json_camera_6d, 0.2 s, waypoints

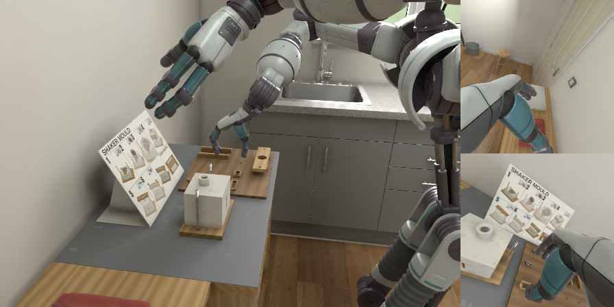R 1 -8 1491, 2 90 43, -94 -13 32, 78, tips 21 9 153, 30 107 154, 6 107 154. L -118 -128 728, -76 48 43, 1 -66 75, 119, tips 21 14 152, 30 -130 154, 6 -130 154. Base. Camera 787, 1 -91 -41
{"right": {"position": [0.001, -0.008, 1.491], "rotation": [-0.341, 0.413, -0.845, -0.940, -0.127, 0.317], "gripper": 0.078, "thumb": [0.021, 0.009, 0.153], "index": [0.030, 0.107, 0.154], "middle": [0.006, 0.107, 0.154]}, "left": {"position": [-0.118, -0.128, 0.728], "rotation": [-0.648, -0.575, -0.499, 0.009, -0.661, 0.750], "gripper": 0.119, "thumb": [0.021, 0.014, 0.152], "index": [0.030, -0.130, 0.154], "middle": [0.006, -0.130, 0.154]}, "base": [0.000, 0.000, 0.000]}

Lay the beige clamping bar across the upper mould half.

{"right": {"position": [0.029, -0.018, 1.543], "rotation": [-0.313, 0.417, -0.853, -0.950, -0.115, 0.292], "gripper": 0.078, "thumb": [0.021, 0.009, 0.153], "index": [0.030, 0.108, 0.154], "middle": [0.006, 0.108, 0.154]}, "left": {"position": [-0.117, -0.130, 0.728], "rotation": [-0.648, -0.576, -0.499, 0.007, -0.660, 0.752], "gripper": 0.119, "thumb": [0.021, 0.013, 0.152], "index": [0.030, -0.130, 0.154], "middle": [0.006, -0.130, 0.154]}, "base": [0.000, 0.000, 0.000]}
